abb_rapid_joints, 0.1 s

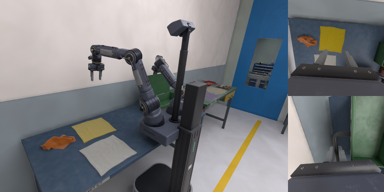R joints -18 54 -90 57 54 85 42, 581 -424 1141, 23 0 -97, -97 0 -23, 15. L joints -16 18 -34 66 -7 86 -17, 489 379 1231, 14 0 -99, 0 -100 0, 56. Torso joints 570. Base. Camera -594 947 1523, 66 -68 -33, -70 -71 6
T_ROB_R: MoveAbsJ [-17.5,53.8,-90.2,57.4,54.1,85.1,42.2], vmax, fine, tool0;
T_ROB_R: g_MoveTo 15.5;
T_ROB_L: MoveAbsJ [-15.7,17.7,-33.7,65.6,-7.1,86.2,-17.4], vmax, fine, tool0;
T_ROB_L: g_MoveTo 56.3;
Set_torso [570.2];
Set_base [0.0,0.0,0.0];

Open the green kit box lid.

T_ROB_R: MoveAbsJ [-14.4,55.4,-88.9,51.6,53.9,88.1,45.1], vmax, fine, tool0;
T_ROB_R: g_MoveTo 15.3;
Set_base [0.1,0.0,0.0];
